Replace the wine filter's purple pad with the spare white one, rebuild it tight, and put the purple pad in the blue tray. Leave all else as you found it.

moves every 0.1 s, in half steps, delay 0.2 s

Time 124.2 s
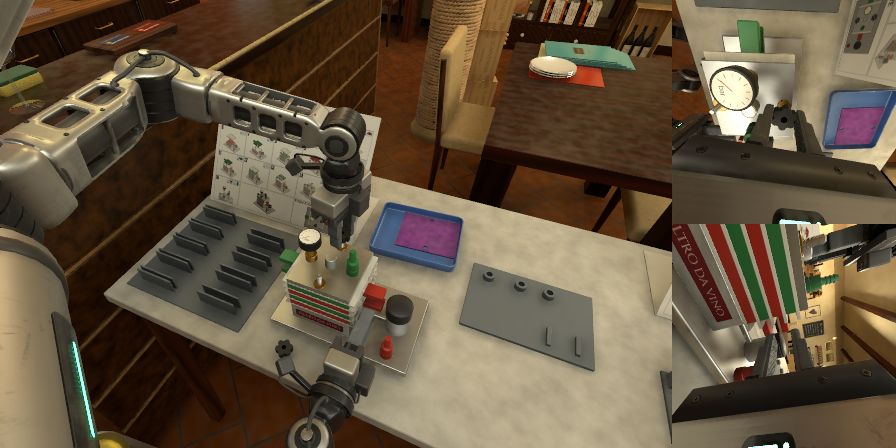C544 R509641340540500591501400500022e487633218 L498626372500600500558500582029e428559385

L500518500
L500516500
L500510500500506500500
L500504498500544500500
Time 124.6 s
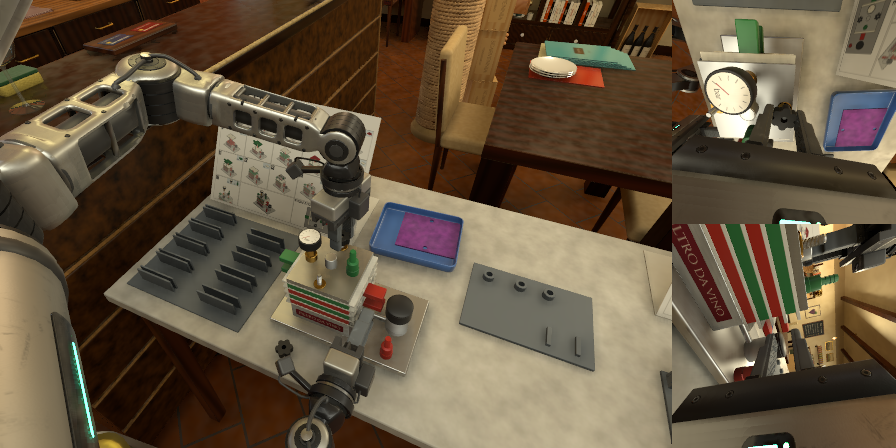C544 R509641340540500591501400500022e487633218 L498629372500600500558500582029e428560385

L500504498500586500500e502498502
L500504498500604500500
L500504498500608500500
L500504498500610500500e500500502
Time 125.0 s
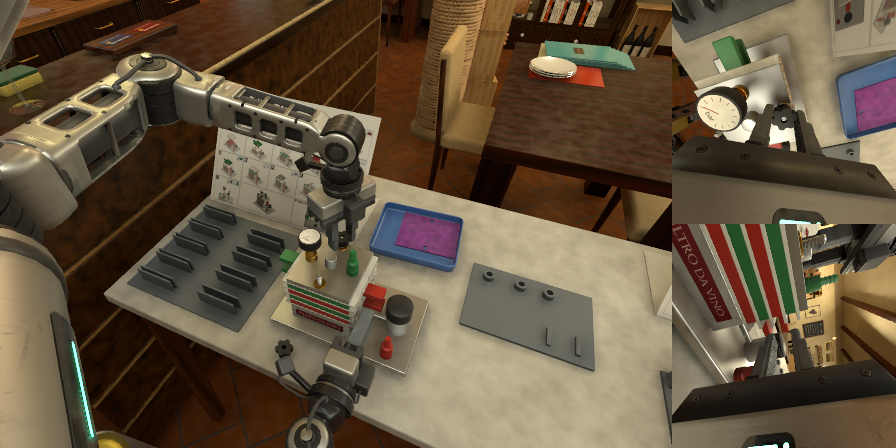C544 R509641340540500591501400500022e487633218 L498629372500600500590500543029e429560385

L500504498500610500500
L500504498500610500500
L498504498500608500500e498500502
L498504498500608500500
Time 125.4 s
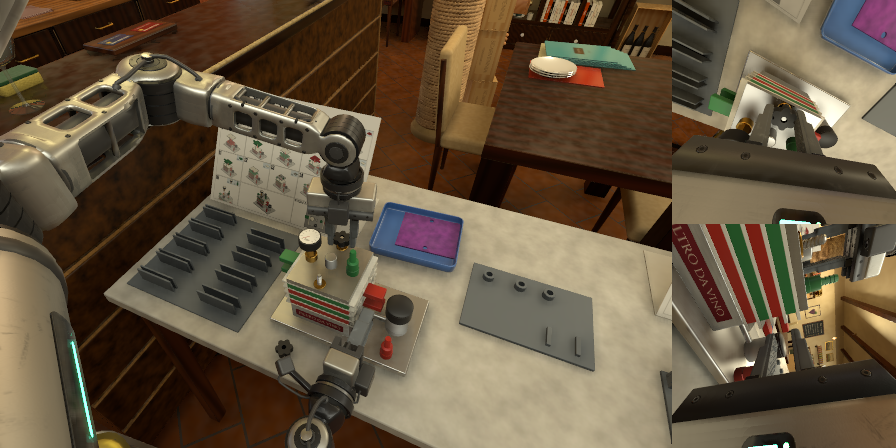C544 R509641340540500591501400500022e487633218 L498629372500600500593500463029e428560385

L498504498500610500500
L498504498498610500500e500500502
L498504498500610500500
L498504498500608500500
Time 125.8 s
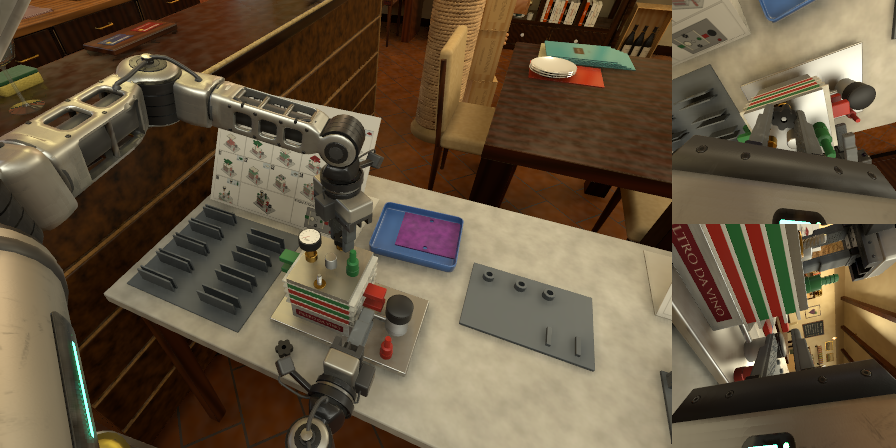C544 R509641340540500591501400500022e487633218 L498629372500600500538500407029e428560385

L498504498500608500500e500500502
L498504500500610500500
L498504500500610500500
L498504500500608500500e502500502
